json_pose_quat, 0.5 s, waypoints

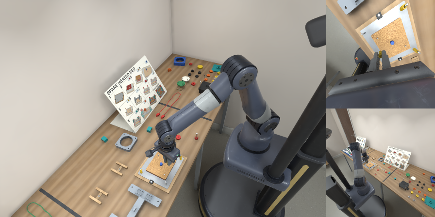R 381 344 921, 1 -1 -100, 98 -22 1, 10. Base. Camera 110 768 1753, 39 -60 -70, -87 -49 -6
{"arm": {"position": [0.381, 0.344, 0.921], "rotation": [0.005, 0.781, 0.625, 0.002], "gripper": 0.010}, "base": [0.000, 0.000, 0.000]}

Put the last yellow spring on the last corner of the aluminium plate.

{"arm": {"position": [0.356, 0.414, 0.904], "rotation": [0.002, 0.781, 0.625, 0.004], "gripper": 0.000}}
